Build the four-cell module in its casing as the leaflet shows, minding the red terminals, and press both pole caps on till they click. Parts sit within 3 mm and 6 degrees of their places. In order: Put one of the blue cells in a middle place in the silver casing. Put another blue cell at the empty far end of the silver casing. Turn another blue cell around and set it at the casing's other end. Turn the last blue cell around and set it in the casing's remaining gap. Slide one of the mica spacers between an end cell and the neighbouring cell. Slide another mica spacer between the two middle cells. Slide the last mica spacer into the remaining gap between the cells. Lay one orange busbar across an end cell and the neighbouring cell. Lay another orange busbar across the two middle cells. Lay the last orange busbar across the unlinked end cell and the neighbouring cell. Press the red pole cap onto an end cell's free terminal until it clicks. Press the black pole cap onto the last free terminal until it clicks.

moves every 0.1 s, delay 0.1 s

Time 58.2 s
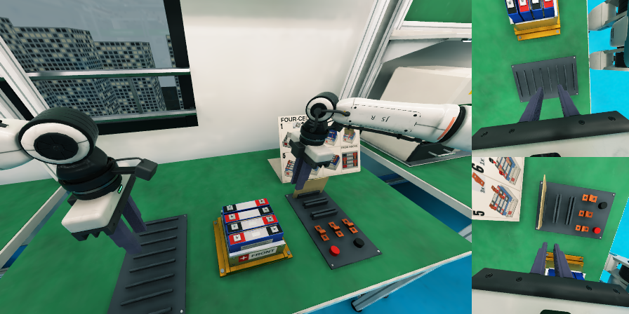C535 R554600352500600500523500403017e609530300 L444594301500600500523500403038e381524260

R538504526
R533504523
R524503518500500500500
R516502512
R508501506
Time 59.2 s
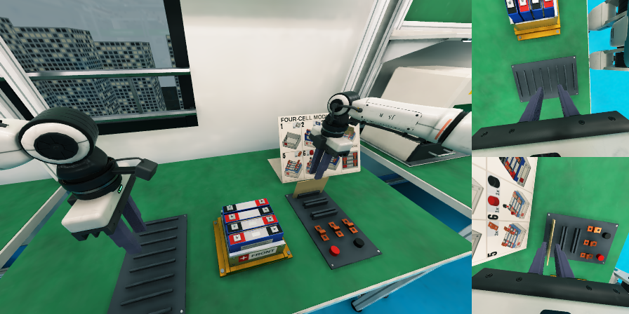C535 R575603367500600500524500403021e609533300 L444594301500600500523500403038e381524260

R500513500
R500511500
R500507500
R499504500500500500479
hold
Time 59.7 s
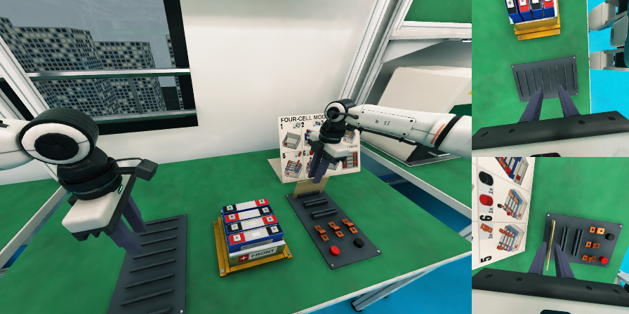C535 R575608367500600500523500403021e609534300 L444594301500600500523500403038e381524260

R501501500
R501500500
hold
hold
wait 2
R500489500
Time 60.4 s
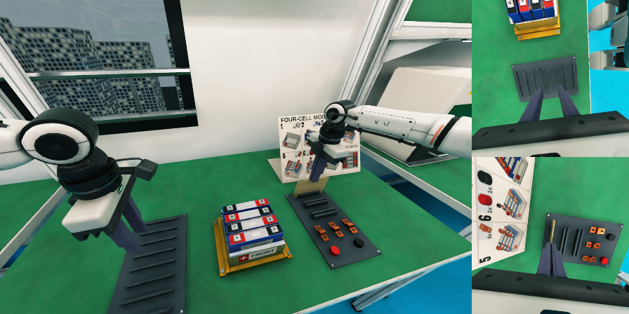C535 R575609367500600500523499403002e609535300 L444594301500600500523500403038e381524260

R498477499
R489468494
R479465488
R469466483500500501500
R462470479
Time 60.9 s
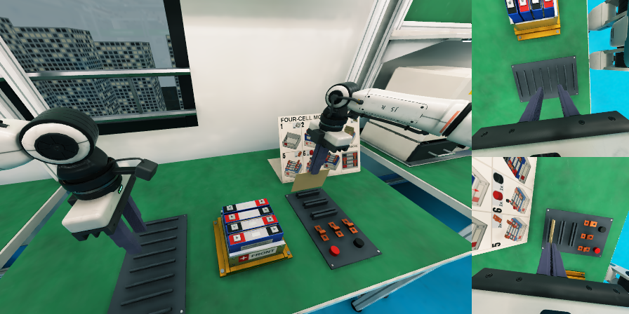C535 R569595363500600500523500403002e609530300 L444594301500600500523500403038e381524260

R459473477499500502500e492485502
R459473477
R459473477
R458475476499500502500
R457482475
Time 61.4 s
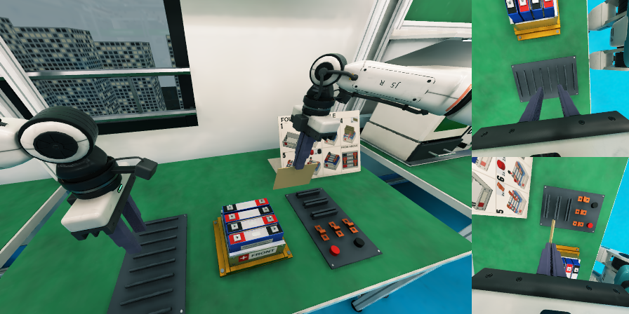C535 R547579351498600499523500403002e604522301 L444593301500600500523500403038e381524260

R455490475499499502500
R453496475500499502500e481490508
R453500474500500502500e479490508
R457501475499500502500e478493509
R462501479499500502500e479495508
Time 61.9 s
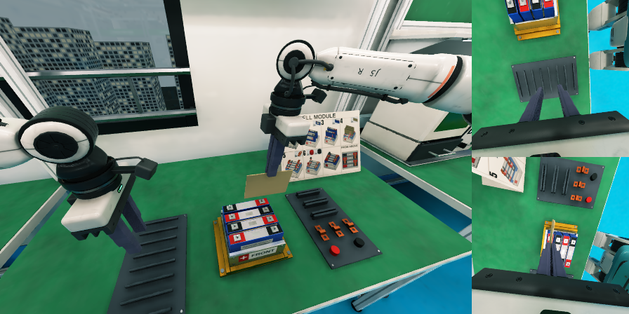C535 R522576337495600499523500403002e594517306 L444593301500600500523500403038e381524260

R471501484
R480501489
R490500495
R497500499500500501500
R500500500
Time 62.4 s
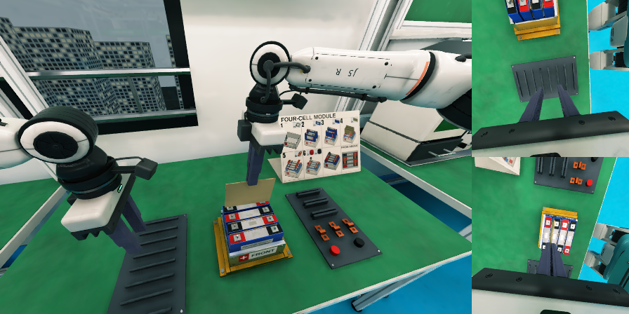C535 R510576330494600499523500403002e586515309 L444593301500600500523500403038e381524260

hold
hold
hold
R500505500499500500500
R500510500498500499500
R500514501498500499500
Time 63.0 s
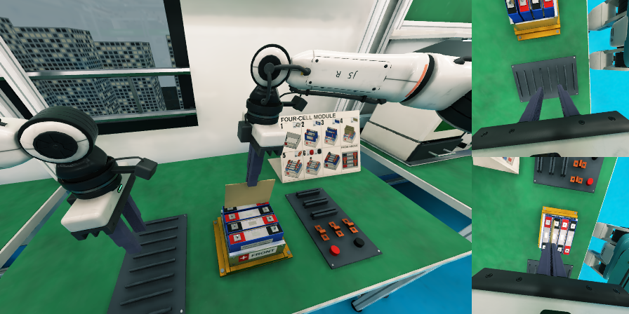C535 R510578330493600497523499403002e586515309 L444593301500600500523500403038e381524260

R500516501
R500519500
R500519500
R500520500
R500519500
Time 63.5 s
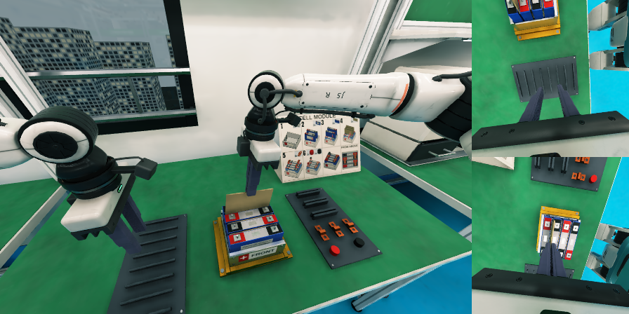C535 R510587331494600496523498403002e586520310 L444593301500600500523500403038e381524260

R502518500
R503517501
R500516500501500498500
R496517499501500495500e486499505
R496518499501500494500
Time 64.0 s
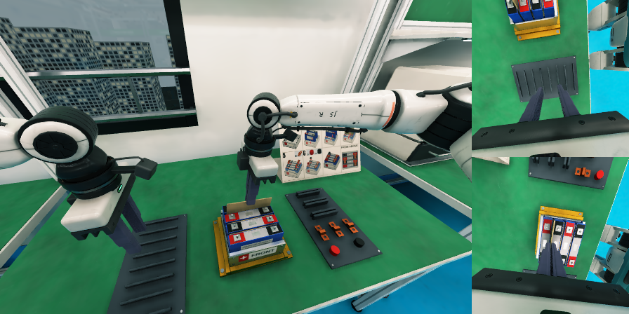C535 R510597330496600497523498403002e586524312 L444593301500600500523500403038e381524260

R497517500501500496500
R499513499
R500508499500500500512
hold
R499501500
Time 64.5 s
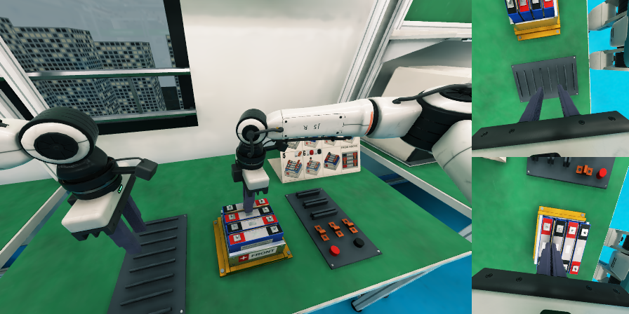C535 R509605330501600498523498403002e581526314 L444594301500600500523500403038e381524260

hold
R500500500
hold
hold
hold
R501488500500499500500
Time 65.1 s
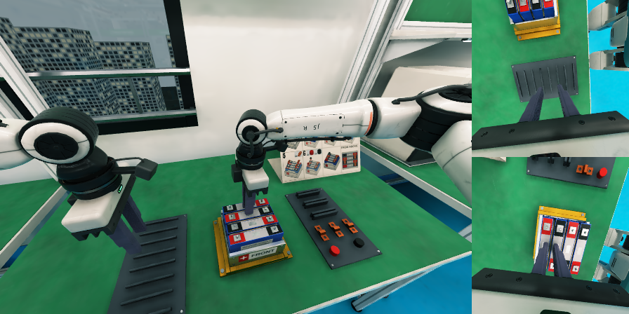C535 R509605330501600498523498403014e581526314 L444594301500600500523500403038e381524260

R505478500500496500503
R519479499501486500500
R534487497500475501507
R544495496500469501500
R548502495500466500503
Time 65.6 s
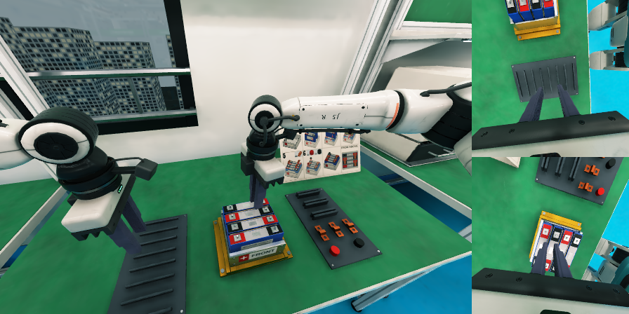C535 R517597330500600498543498410021e589524310 L444594301500600500523500403038e381524260

R549508496500464500500e542510477
R548513496500464500503e539511475
R546520496500466500500
R545527496500467500503
R545529496500467500500
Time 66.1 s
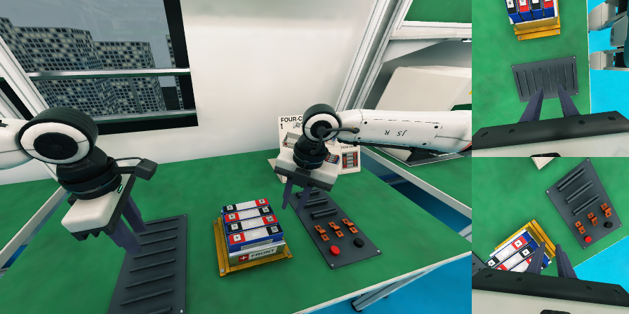C535 R543602327500600499589500454027e612530297 L444594301500600500523500403038e381524260

R544529496500467499503
R541528496501469499500
R536525497501473500500
R527518498500480500500
R518512499500486499500
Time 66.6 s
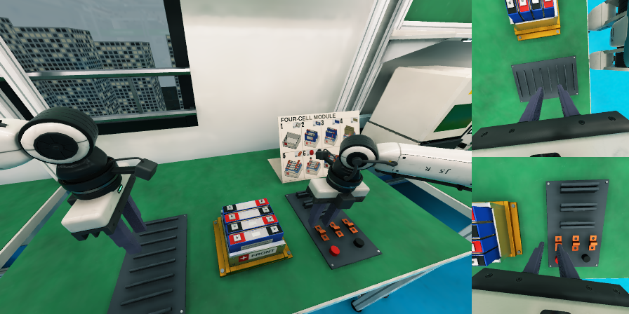C535 R566618325499600500599501511033e626540281 L444594301500600500523500403038e381524260

R509506500500493499500
R503502500
hold
hold
R499508500501500500500
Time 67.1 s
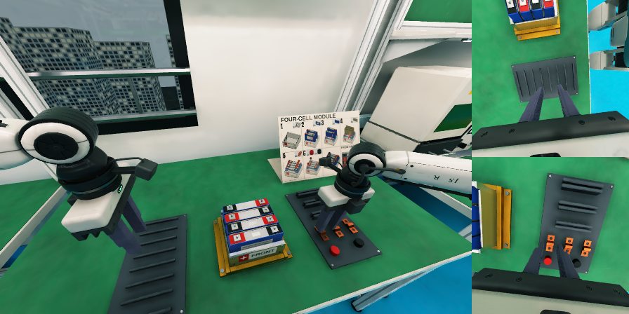C535 R571621325500600499597500523033e628541278 L444594301500600500523500403038e381524260

R499516500
R500518500
R501516500500500499467
R500509500
hold
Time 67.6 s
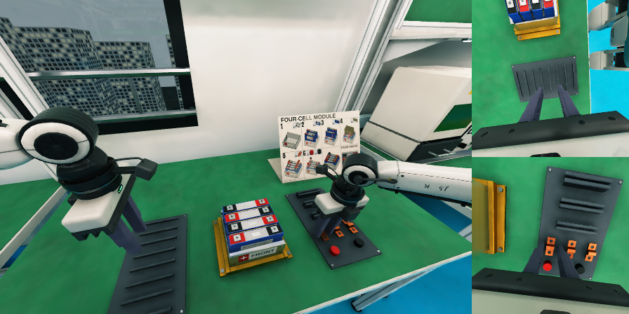C535 R571629325501600500597499523032e627542279 L444594301500600500523500403038e381524260

R499500501
hold
hold
R500500500
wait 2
R499489500
R496478500
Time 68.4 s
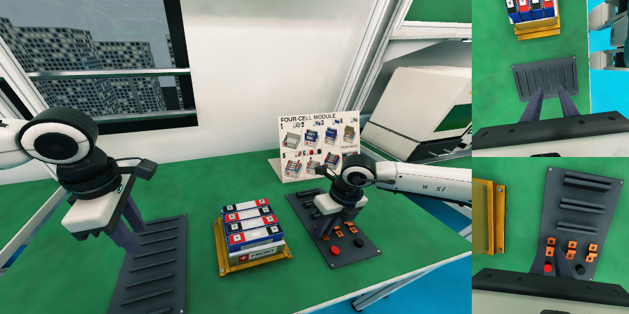C535 R571629325501600500597499523019e627542280 L444594301500600500523500403038e381524260

R486471502e495489507
R474468504
R464468507
R458471507
R457473507500500501500
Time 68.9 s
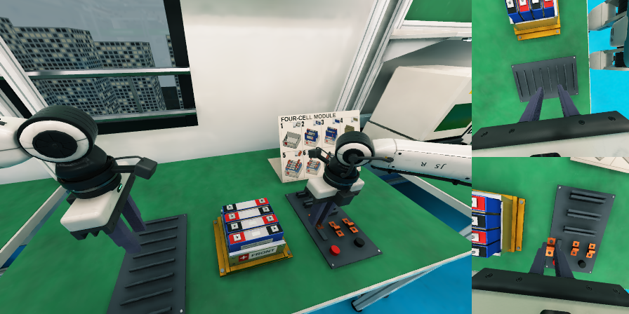C535 R560613327501600500597499523019e622536286 L444593301500600500523500403038e381524260

R457473507
R456473508
R456476508e465483526
R457486507e465486523
R460495506500500501500e466492520
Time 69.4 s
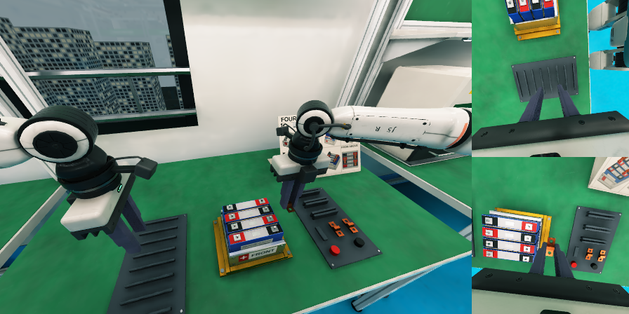C535 R536599331501600500597499523019e605528302 L444593301500600500523500403038e381524260

R469501505
R479501504
R490501502
hold
hold
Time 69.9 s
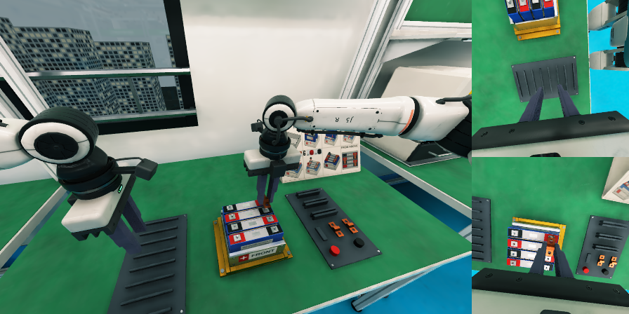C535 R522598333500600500597500523019e593526309 L444594301500600500523500403038e381524260

hold
hold
R500500500
R500502500
R500506500499500499500
R500508500
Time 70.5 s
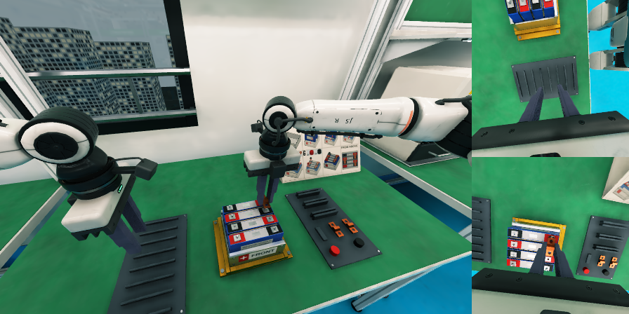C535 R522599333500600500597500523019e593527309 L444594301500600500523500403038e381524260

R500508500
R500508499
R500508499
R500506500500500500512
hold
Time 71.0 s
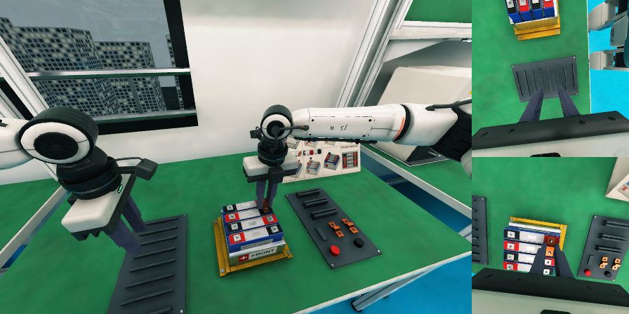C535 R522603333501600499597499523019e592529310 L444594301500600500523500403038e381524260

hold
hold
hold
hold
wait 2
R501490500
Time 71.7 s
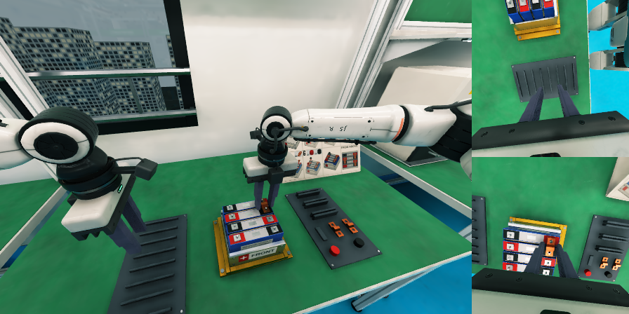C535 R522604333501600499597499523031e592529310 L444594301500600500523500403038e381524260

R505481500
R520483499
R536492497500500500500
R545504497e538504477
R548514496
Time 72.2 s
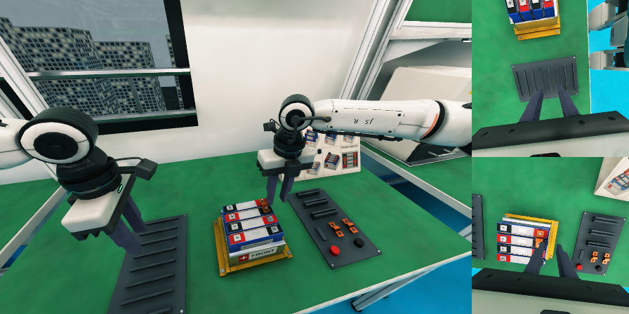C535 R533597332500600500597500523031e600528306 L444594301500600500523500403038e381524260

R547519496500500500500
R546521496500500500503
R546522496
R546522497
R546523496
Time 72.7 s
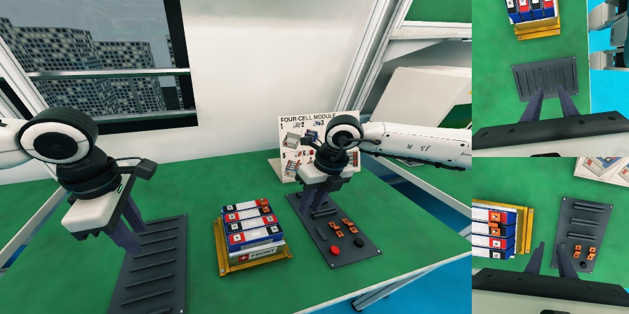C535 R558608330500600500597500523031e619535290 L444594301500600500523500403038e381524260

R545522496
R542520497
R537517498
R527513498
R518508499
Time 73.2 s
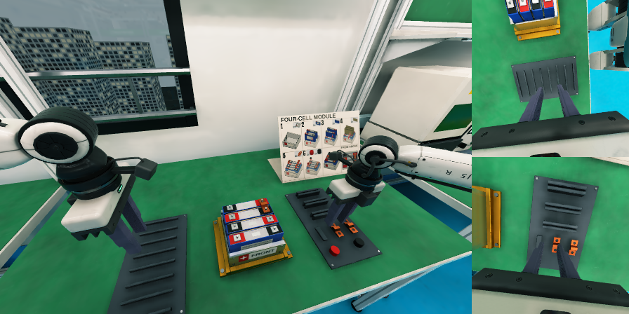C535 R581619328500600499597500523034e630541274 L444594301500600500523500403038e381524260

R509504499
R503501500
hold
hold
R499508501501500500500
R499517500
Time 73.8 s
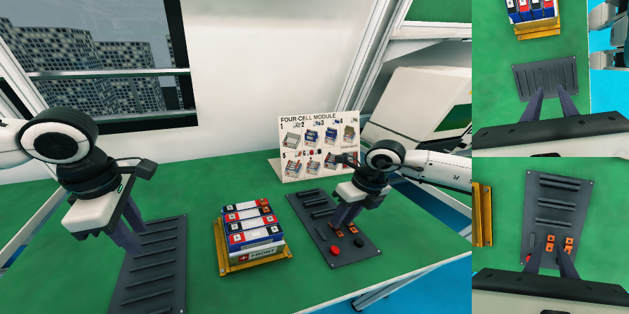C535 R584621328500600499597500523034e631542271 L444594301500600500523500403038e381524260

R500519499
R500515499500500500466
R500509500
R500503501
hold
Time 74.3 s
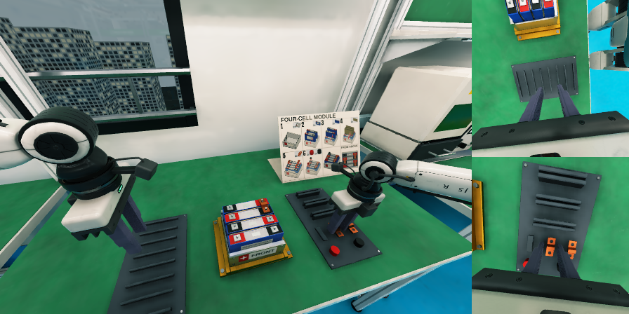C535 R584629328500600500597500523034e631543272 L444594301500600500523500403038e381524260

hold
hold
hold
R499489500
R495478499
R483472498e497492506
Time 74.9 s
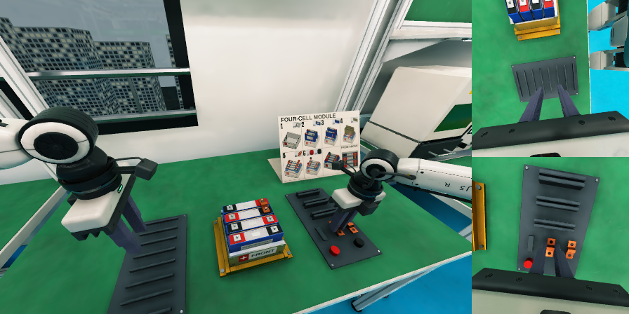C535 R584625328500600500597500523019e631543272 L444594301500600500523500403038e381524260

R471471497e492490515
R460473496e488490523
R455476495e483488528
R453477495e479487531
R454477495e478487530
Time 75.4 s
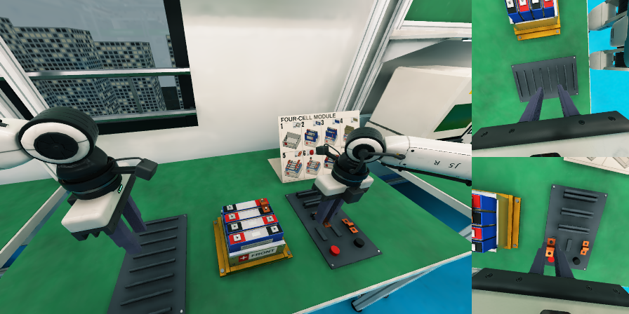C535 R565611326501600501597499523019e626537281 L444593301500600500523500403038e381524260

R453478495e475486530
R453478495e472483529
R452479495
R451482495
R450489495
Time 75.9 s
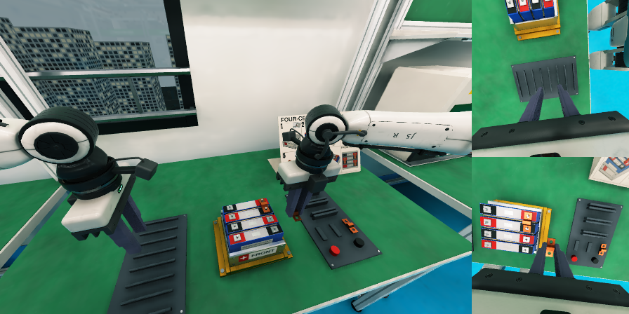C535 R539599324501600500597499523019e611529298 L444594301500600500523500403038e381524260

R449496495
R449500495
R449501495e456492519
R452502495
R458502496500500501500
